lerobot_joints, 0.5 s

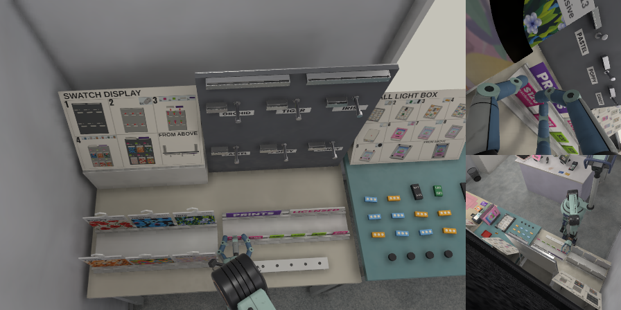R joints -29 73 115 28 -87 63, 515 175 65, 97 1 -26, 14 -86 49, 36, tips 0 -37 147, -6 -3 134, -29 18 147. Torso joints 309. Base. Camera 207 200 1425, 41 -2 -91, -5 -100 0
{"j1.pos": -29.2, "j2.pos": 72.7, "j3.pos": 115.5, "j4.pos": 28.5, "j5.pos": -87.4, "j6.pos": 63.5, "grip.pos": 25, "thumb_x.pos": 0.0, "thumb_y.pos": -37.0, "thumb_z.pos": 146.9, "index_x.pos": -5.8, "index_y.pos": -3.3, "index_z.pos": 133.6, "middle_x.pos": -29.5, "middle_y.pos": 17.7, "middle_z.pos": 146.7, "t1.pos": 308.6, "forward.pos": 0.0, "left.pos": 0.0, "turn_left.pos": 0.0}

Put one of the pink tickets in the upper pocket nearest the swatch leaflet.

{"j1.pos": -29.6, "j2.pos": 56.5, "j3.pos": 125.2, "j4.pos": 29.4, "j5.pos": -81.2, "j6.pos": 60.9, "grip.pos": 15, "thumb_x.pos": 0.0, "thumb_y.pos": -32.9, "thumb_z.pos": 145.9, "index_x.pos": -5.4, "index_y.pos": -2.9, "index_z.pos": 133.8, "middle_x.pos": -25.9, "middle_y.pos": 13.2, "middle_z.pos": 145.7, "t1.pos": 308.7, "forward.pos": -0.1, "left.pos": 0.0, "turn_left.pos": 0.0}
